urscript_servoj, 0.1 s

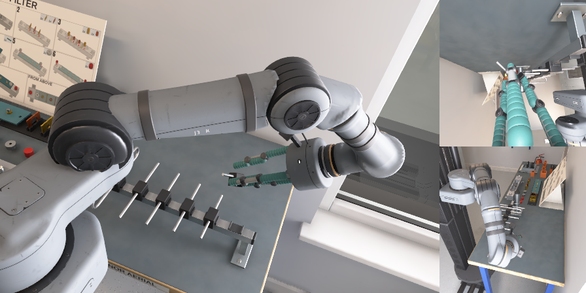R joints 11 47 72 60 -15 117 -58, 462 -209 964, -1 79 -62, -74 -42 -52, 37. Torso joints 844. Base. Camera -102 -303 1586, 70 19 -69, 37 -92 11
servoj([0.1976, 0.8242, 1.2583, 1.0458, -0.2693, 2.0380, -1.0208])
rq_move(181)
set_torso([0.844])
set_base([0.000, 0.000, 0.0000])

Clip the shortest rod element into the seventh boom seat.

servoj([0.3680, 0.6787, 1.2926, 1.0521, -0.3098, 2.1310, -1.4005])
rq_move(255)
